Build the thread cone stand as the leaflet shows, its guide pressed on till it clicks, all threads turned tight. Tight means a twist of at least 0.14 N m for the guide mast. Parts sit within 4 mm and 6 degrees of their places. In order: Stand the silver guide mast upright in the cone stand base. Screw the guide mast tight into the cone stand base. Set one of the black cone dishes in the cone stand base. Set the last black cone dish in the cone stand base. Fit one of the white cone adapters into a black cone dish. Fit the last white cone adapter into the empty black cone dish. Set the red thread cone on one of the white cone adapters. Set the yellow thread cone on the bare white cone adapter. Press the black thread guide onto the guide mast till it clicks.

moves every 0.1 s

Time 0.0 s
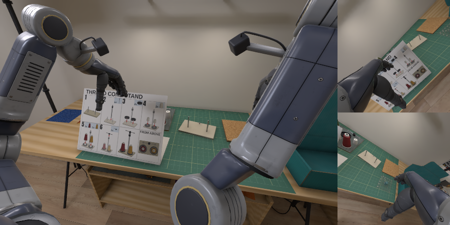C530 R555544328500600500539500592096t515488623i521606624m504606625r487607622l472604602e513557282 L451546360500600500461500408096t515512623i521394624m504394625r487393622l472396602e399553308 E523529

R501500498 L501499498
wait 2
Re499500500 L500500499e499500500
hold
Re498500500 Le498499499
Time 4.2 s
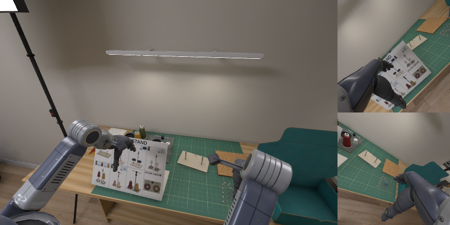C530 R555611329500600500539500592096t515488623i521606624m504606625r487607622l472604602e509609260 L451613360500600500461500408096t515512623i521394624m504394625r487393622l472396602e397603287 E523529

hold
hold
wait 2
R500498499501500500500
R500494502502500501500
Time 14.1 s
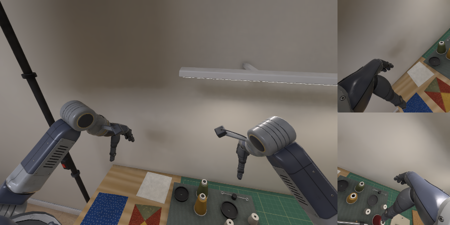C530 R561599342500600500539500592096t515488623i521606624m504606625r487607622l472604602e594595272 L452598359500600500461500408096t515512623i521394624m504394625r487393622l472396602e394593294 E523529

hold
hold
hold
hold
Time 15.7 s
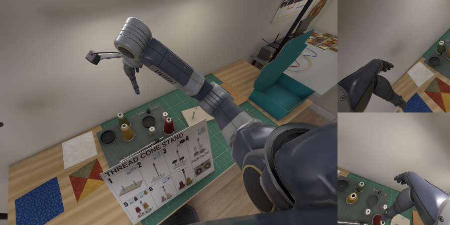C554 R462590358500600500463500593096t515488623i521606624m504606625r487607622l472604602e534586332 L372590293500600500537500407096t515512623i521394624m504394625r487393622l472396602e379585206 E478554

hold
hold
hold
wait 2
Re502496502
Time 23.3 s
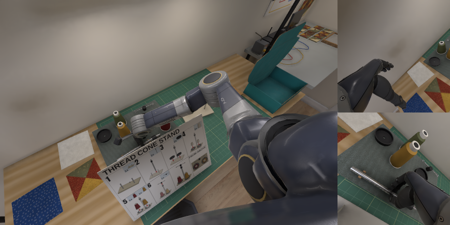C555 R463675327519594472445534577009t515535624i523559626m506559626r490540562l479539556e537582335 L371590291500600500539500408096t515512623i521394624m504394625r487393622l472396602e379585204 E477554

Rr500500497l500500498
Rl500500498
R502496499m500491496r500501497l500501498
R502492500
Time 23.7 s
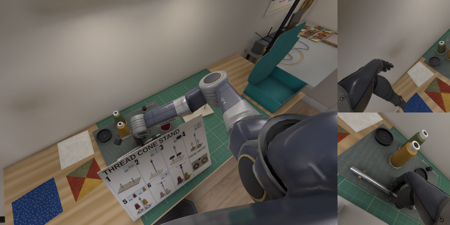C555 R463674327519594472445534577009t515535624i524559625m506559626r490540559l479540553e537582335 L371590291500600500539500408096t515512623i521394624m504394625r487393622l472396602e379585204 E477554

R500484503
R499476506t502516494r500501498l500501498
R497468513e502481506
R496461520e502475507
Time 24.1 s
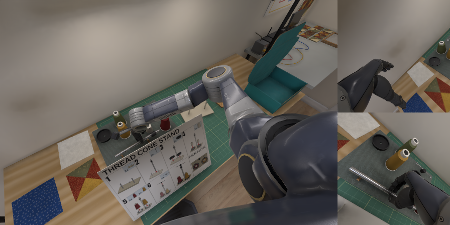C555 R462665330519594472446534577009t515535624i524559625m506559626r490541557l478541551e539577337 L371590291500600500539500408096t515512623i521394624m504394625r487393622l472396602e379585204 E477554

R497456526e505473507
R499455531r500502499l500501500e506476505
R502455533501499499500e506475504
R505457533501497498500e505476503
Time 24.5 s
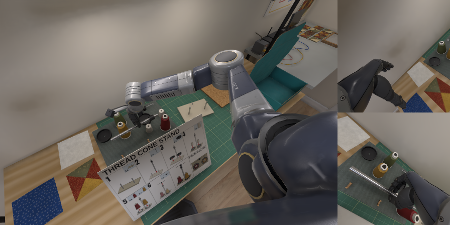C555 R461646343520594473445534577009t515535624i524559625m506559626r490543556l478542551e541565340 L371590291500600500539500408096t515512623i521394624m504394625r487393622l472396602e379585204 E477554

R508459533503494496500e504477502
R510461534506492494500e500475502
R514463534509488491500
R517465533511484489500
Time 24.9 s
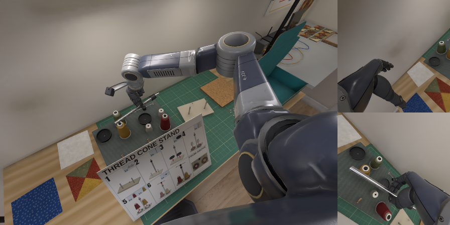C555 R465628359532594484439533572009t515535624i524559625m506559626r490543556l478542551e543554340 L371589291500600500539500408096t515512623i521394624m504394625r487393622l472396602e379584204 E477554

R521468533514482488500 L501499499
R525471532516480487500e507474497
R528475529518479488500
R530480527519479489500
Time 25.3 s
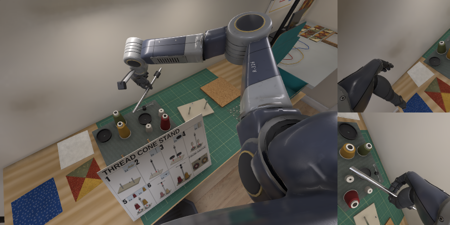C555 R474616373547587513427531561009t515535624i524559625m506559626r490543556l478542551e547543339 L371589290500600500539500408096t515512623i521394624m504394625r487393622l472396602e379584204 E477554

R531485525519480491500
R532489523519480493500e531487493
R534494520518481495500e534491491
R534497518518482496500e537496489
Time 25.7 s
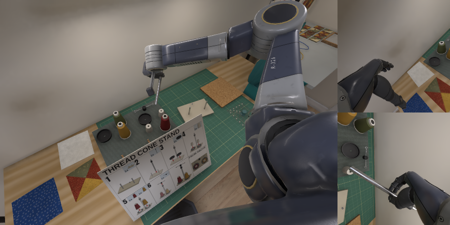C555 R489610387546569555413525542009t515535624i524559625m506559626r490543556l478542551e560538336 L371590291500600500539500408096t515512623i521394624m504394625r487393622l472396602e379585204 E477554

R532501515517483498500e538503488
R530502512515485499500
R528505510514486500500
R526507508513487500500
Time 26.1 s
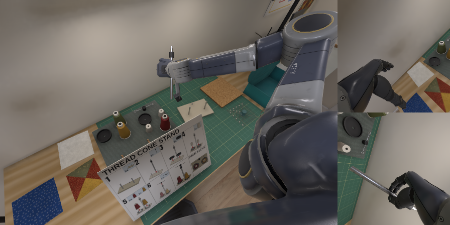C555 R501611394531552579405518525009t515535624i524559625m506559625r490543556l478542551e578542330 L371590291500600500539500408096t515512623i521394624m504394625r487393622l472396602e379585204 E477554

R525508507512488501500
R525509506512488501500
R525510505511489502500
R523511503511489502500
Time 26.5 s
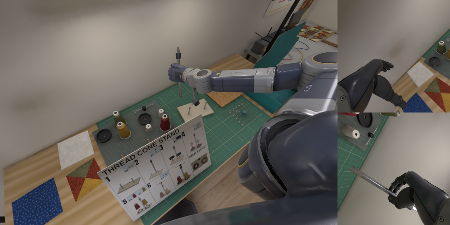C555 R511615398515538591401513511009t515535624i524559625m506559625r490543556l478542551e594558319 L371590291500600500539500408096t515512623i521394624m504394625r487393622l472396602e379585204 E477554

R522512502511490503500
R522514502510490503500
R521514501509491503500
R520515500509491503500
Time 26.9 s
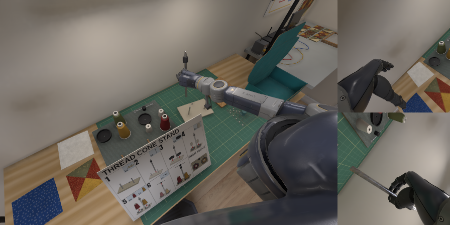C555 R520620399499525597400508497009t515535624i524559625m506559625r490543556l478542551e602585300 L370590291500600500539500408096t515512623i521394624m504394625r487393622l472396602e379585204 E477554

R519517499508491503500
R519519498508491503500
R520521497508491504500
R520523496508491504500
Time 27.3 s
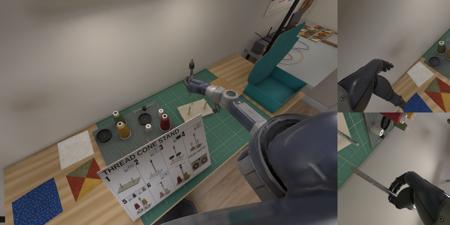C555 R528629399485512598401504485009t515535624i524559625m506559625r490543556l478542551e592608284 L370590291500600500539500408096t515512623i521394624m504394625r487393622l472396602e379585204 E477554

R519523495507492504500
R517522494506493504500
R513516495505495503500t503516495
R508510497503496502500
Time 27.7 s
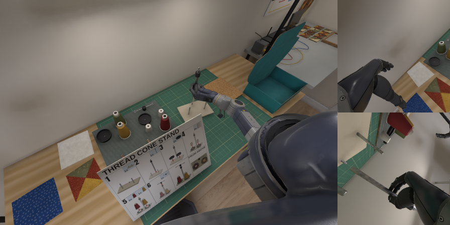C555 R535638397475501597403501475009t516535624i524559625m506559625r490543556l478542551e585615281 L370590291500600500539500408096t515512623i521394624m504394625r487393622l472396602e379585204 E477554

R504504498
hold
hold
hold
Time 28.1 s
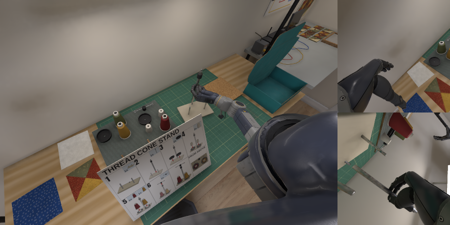C555 R536639397473500596404500473009t517534624i524559625m506558625r490543556l478542551e585615282 L370590291500600500539500408096t515512623i521394624m504394625r487393622l472396602e379585204 E477554

Rt500517494
hold
R499499499
hold
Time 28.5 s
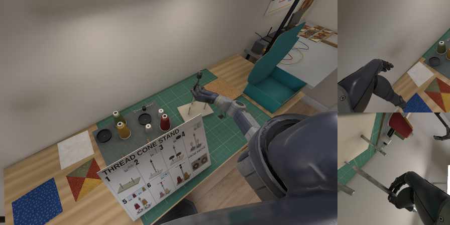C555 R536639397473500596404500473009t516534624i524559625m506558625r490543556l478542551e585615282 L370590291500600500539500408096t515512623i521394624m504394625r487393622l472396602e379585204 E477554

hold
hold
R501502498
R502504497
hold
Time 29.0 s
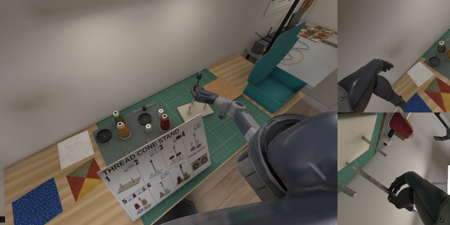C555 R536640396473500596404500473009t516534624i524559625m506558625r490543556l478542551e585615282 L370590291500600500539500408096t515512623i521394624m504394625r487393622l472396602e379585204 E477554

hold
hold
R501500499
hold
R501501499
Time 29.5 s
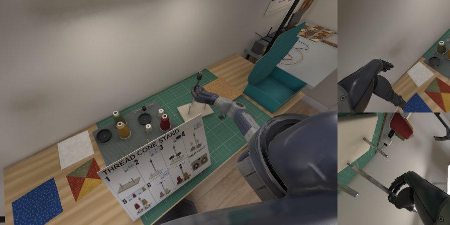C555 R536641396473500596404500473009t516534624i524559625m506558625r490543556l478542551e585615282 L370590291500600500539500408096t515512623i521394624m504394625r487393622l472396602e379585204 E477554

R501502499
R501502499
R500502499
R500502499t500517494m500493497
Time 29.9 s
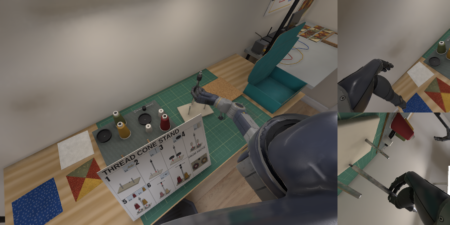C555 R537642396473500596404500473009t516534624i524559625m506558625r490543556l478542551e584615282 L370590291500600500539500408096t515512623i521394624m504394625r487393622l472396602e379585204 E477554

R500502499
R501503499
R501503499
R500503499
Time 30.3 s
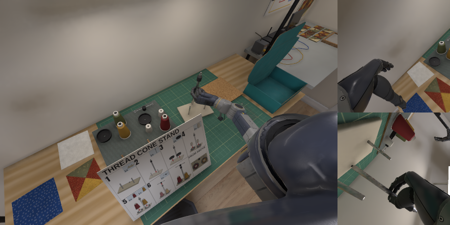C555 R537644396473500596404500473009t516534624i524559625m507558625r490543556l478542551e583616283 L370590291500600500539500408096t515512623i521394624m504394625r487393622l472396602e379585204 E477554

R500504499
R503504500t500514495i498490496m499490495
R504504499
R504505499
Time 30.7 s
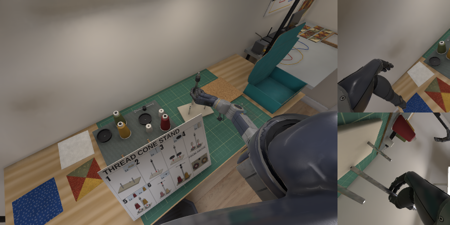C555 R536644397472500596404500472008t515536624i524559625m507560626r490543556l478542551e583616284 L371590291500600500539500408096t515512623i521394624m504394625r487393622l472396602e379585204 E477554

R502500500500500500500
R503499499
hold
hold
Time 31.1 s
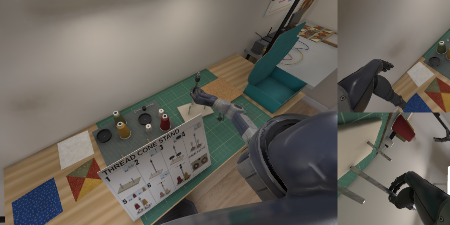C555 R536644396472500596404500472009t515536624i524559625m507559626r490543556l478542551e583616283 L371590291500600500539500408096t515512623i521394624m504394625r487393622l472396602e379585204 E477554

hold
hold
R501499499500500500500
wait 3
R501499499t502515495
hold
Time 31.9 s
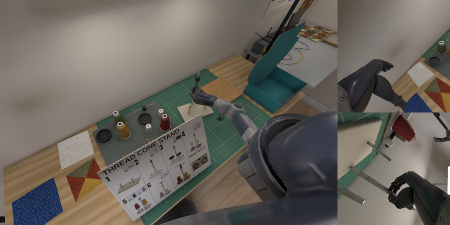C555 R536644396472500596404500472009t515536624i524559625m507559625r490543556l478542551e583616283 L371590291500600500539500408096t515512623i521394624m504394625r487393622l472396602e379585204 E477554

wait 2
Rt502513496i499492498m499492497
Rt501505499i499497499m499497499
Rt500499500i500501500m500501500
Rt500498500i500502500m500502500
Rt500497500i500503500m501503500
Rt500496500i500504500m500504500
R500500499t500490500i500510499m500510499r500498504l501498502
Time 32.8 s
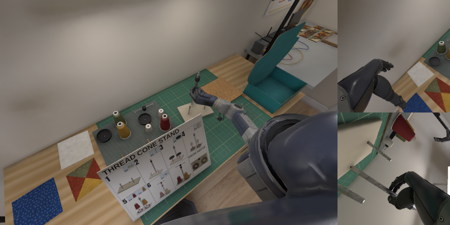C555 R536644396472500596404500472016t515532624i524563626m507563626r490543556l478542551e583616283 L370590291500600500539500408096t515512623i521394624m504394625r487393622l472396602e379585204 E477554

Rt500486500i500513500m499514499l500499503
Rt500488500r500498507l501498506
Rr500500504l500499504
Rr500500504
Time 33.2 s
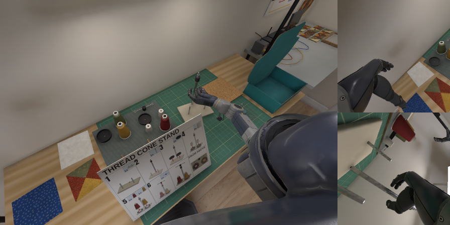C555 R536644396472500596404500472042t515519624i524575625m506576625r490541562l478540556e583616283 L370590291500600500539500408096t515512623i521394624m504394625r487393622l472396602e379585204 E477554

Rl500500502
Rt500499500r500500502
Rr500500502
Rl501500501
Rr500499501l501500501
Rr500499501
Rl500499501
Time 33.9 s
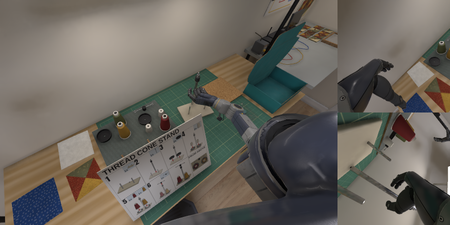C555 R536644396472500596404500472044t515518624i524576625m506577625r490540566l479540559e583616283 L370590291500600500539500408096t515512623i521394624m504394625r487393622l472396602e379585204 E477554

R500499499500501500500e507495501
Re514488504
Rm500499500e516485507
Re516483509
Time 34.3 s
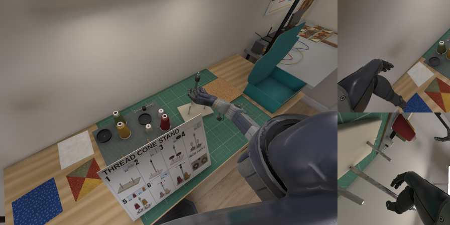C555 R535644396473500596404500473043t515518624i524576625m506577625r490540566l479539559e588612285 L370590291500600500539500408096t515512623i521394624m504394625r487393622l472396602e379585204 E477554

Re515483511
Re513482512
Re512482512
Re510482513
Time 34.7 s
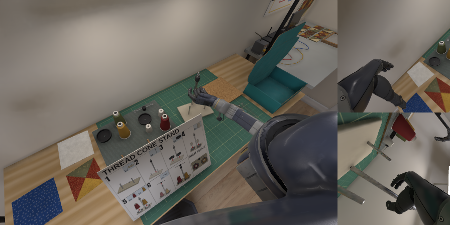C555 R536644396473500596404500473043t515518624i524576625m506576625r490540566l479539559e594604290 L370590291500600500539500408096t515512623i521394624m504394625r487393622l472396602e379585204 E477554

Re509482514
Re507481515
hold
hold
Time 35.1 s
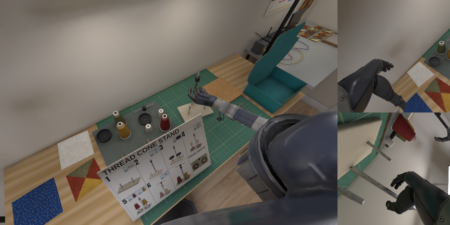C555 R535644396473500596404500473043t515518624i524576625m506576625r490540566l479539559e597598295 L370590291500600500539500408096t515512623i521394624m504394625r487393622l472396602e379585204 E477554

hold
hold
R504499496
R506498492e506495496
R506496486499500499500
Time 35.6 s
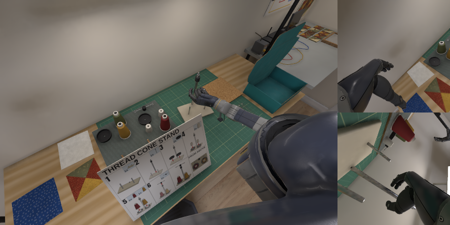C555 R537644395473500596404500473043t515518624i524576625m506576625r490540566l479539559e598597294 L370590291500600500539500408096t515512623i521394624m504394625r487393622l472396602e379585204 E477554

R504492482t500503500i500498500m500497500
R500486481496502499500t500505500i499497500m500498500
R495481482493504499500t500502500i500498500m500498500
R490475485489506498500t500505500i499497500m500498500
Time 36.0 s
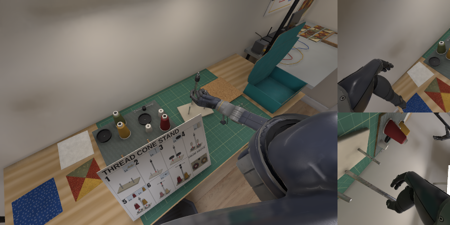C555 R537638388476506597403500476038t515521624i524573625m506574625r490540566l479539559e604592286 L370590291500600500539500408096t515512623i521394624m504394625r487393622l472396602e379585204 E477554

R486472489486508497500t500499500i501500500m500499500
R484471491484509498500i500501500
R484472493483509498500i500501500
R485472494482510498500t500499500
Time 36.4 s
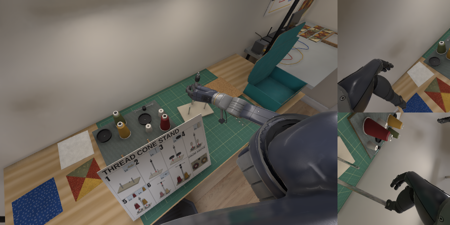C555 R531627384490530595401500489038t515520624i524574625m506573625r490540566l479539559e610581285 L370590291500600500539500408096t515512623i521394624m504394625r487393622l472396602e379585204 E477554

R486471495481511499500
R486470496479513501500
R485469498477514501500e494459535
R485468500476514502500e488449539
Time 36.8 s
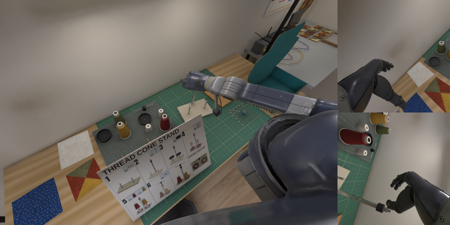C555 R525615382507559581400500509038t515520624i524573625m506573625r490540566l479539559e609566297 L370590291500600500539500408096t515512623i521394624m504394625r487393622l472396602e379585204 E477554

R486468502476514504500e482441537 Le500501500
R489469506477514505500e480444529
R492472510479513505500
R499478516479513507500
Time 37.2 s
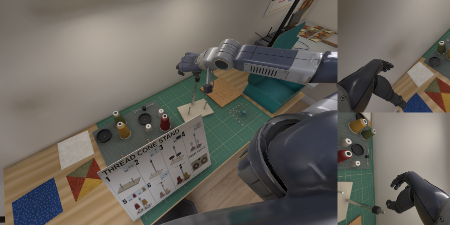C555 R520603384517583553404500529038t515520624i524573625m506573625r490540566l479539559e601543309 L371590291500600500539500408096t515512623i521394624m504394625r487393622l472396602e379585204 E477554

R508486520479513509500
R518497523478514510500
R526508524478514512500
R529516522481513512500
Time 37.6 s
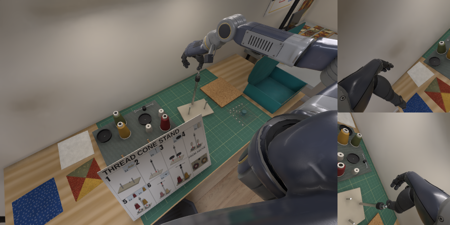C555 R526602393510598519413500549038t515520624i524573625m506573625r490540566l479539559e598547315 L371590291500600500539500408096t515512623i521394624m504394625r487393622l472396602e379585204 E477554

R529519517484511510500e496523507
R522515511489508507500e497514504
R515510505494505504500
R507505501
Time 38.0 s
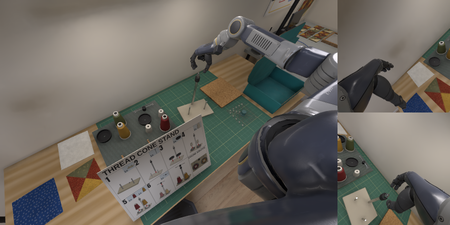C555 R535610397500600500419500559038t515520624i524573625m506573625r490540566l479539559e596555316 L370590291500600500539500408096t515512623i521394624m504394625r487393622l472396602e379585203 E477554

hold
R500499499500500500500
hold
hold
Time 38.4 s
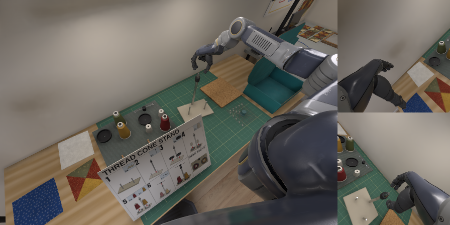C555 R536610398499600500420500560038t515520624i524573625m506573625r490540566l479539559e596555317 L370591291500600500539500408096t515512623i521394624m504394625r487393622l472396602e379585204 E477554

hold
R500503499
R499507499t500503500i500497500m500498500
R498513499t500504500m500499500
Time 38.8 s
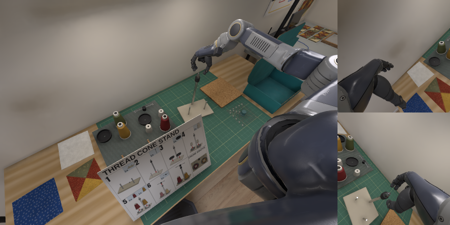C555 R536612398500600500420500560036t515521624i524572625m506572625r490540566l479539559e596556317 L370591291500600500539500408096t515512623i521394624m504394625r487393622l472396602e379585204 E477554

R498517499500501499500t500503500m500498500
R498518499t500503500i500498500
R499518499501500500500t499500500i500499500e498507502
R500516499
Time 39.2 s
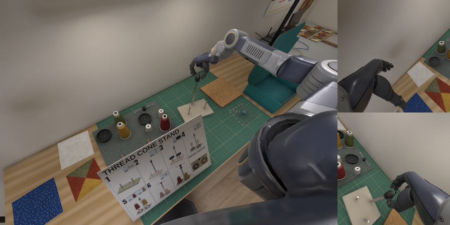C555 R535620398500600500420500560031t515524624i524570625m506571625r490540566l479539559e596559318 L371590291500600500539500408096t515512623i521394624m504394625r487393622l472396602e379585204 E477554

R501513499t500503500i500496500m500497500
R501510498t500504500i500495500m500496500
R500507498t500504500i500495500m500496500
Rt500504500i500494500m500496500
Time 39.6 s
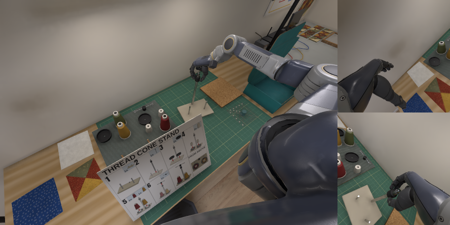C555 R535624398500600500420500560023t515527624i524565626m506567625r490540566l479539559e595562317 L370590291500600500539500408096t515512623i521394624m504394625r487393622l472396602e379585204 E477554

Rt500504500i500495500m500496500
Rt500499500i500499500m500496500
Rm500496500
Rt500503499i500497499m500500499
Rt501508499i499494499m500498499r500500499l500501499
Rt501509499r500500497l501500497
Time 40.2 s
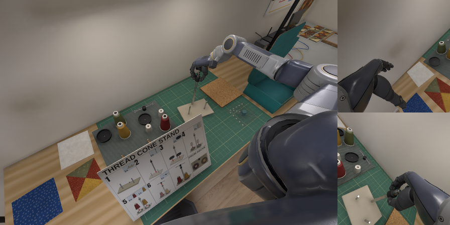C555 R535624398500600500420500560020t515528624i524563626m506564625r490540566l479539559e595562317 L371590291500600500539500408096t515512623i521394624m504394625r487393622l472396602e379585204 E477554

R502499500t501509498i499494498m500497499
R504499501500503500500r500500497l501501497
R504500501500511500500t500508498m500496499r500500497l501501497
R503499500500520500500t500509498i499493498e503479499
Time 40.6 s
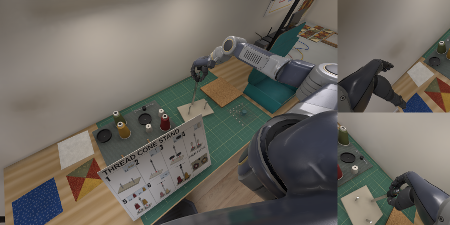C555 R535624398500600500427500569019t515529624i524563626m506564625r490540562l479540555e596561317 L371590291500600500539500408096t515512623i521394624m504394625r487393622l472396602e379585204 E477554

R503499500500526500500t500510497i498492498m500496498r500500497l500500498
R503499500501528500500t500511497m500495498r500500497l500500498e495460503
R503499500501529499500l500500498
R503500500500529499500r499501497l500501498e486471509
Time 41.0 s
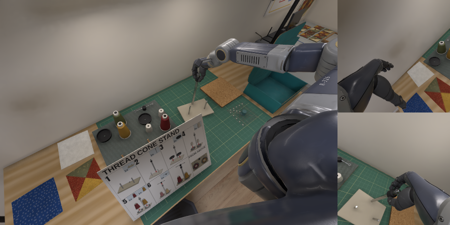C555 R535624398501600500461501592019t515529624i524562626m507563625r491540559l479540553e594545318 L371590291500600500539500408096t515512623i521394624m504394625r487393622l472396602e379585204 E477554

R503500500500529500500e491492507
R503500500500530500500e493506508
R503499500500533500500
R503499500500540500500t501511497m499496499r500502499l500501499
